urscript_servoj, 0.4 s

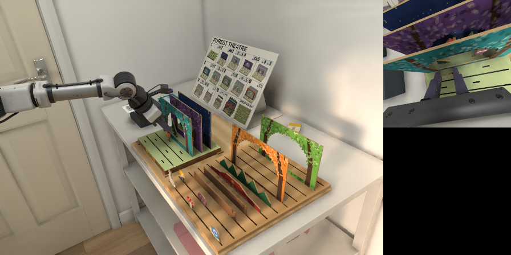R joints -93 83 97 106 -66 -58 -18, 727 329 92, 51 11 -85, 1 -99 -12, 26. Torso joints 682. Base. Camera 408 -507 591, 39 77 -50, 86 -50 -9
servoj([-1.6196, 1.4553, 1.6890, 1.8537, -1.1493, -1.0092, -0.3099])
rq_move(194)
set_torso([0.682])
set_base([0.000, 0.000, 0.0000])

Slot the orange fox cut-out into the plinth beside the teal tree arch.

servoj([-1.6165, 1.4450, 1.6974, 1.8490, -1.1365, -1.0037, -0.3123])
rq_move(255)
set_base([0.000, 0.000, 0.0001])
